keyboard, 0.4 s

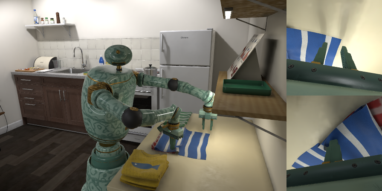R 153 602 1047, -1 100 0, -66 -1 75, 0. L 409 583 1253, 1 100 1, 93 -1 -36, 36. Base. Camera 1392, -1 27 96, 100 2 0

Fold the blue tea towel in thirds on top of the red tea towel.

R> d16 s18 L> d1
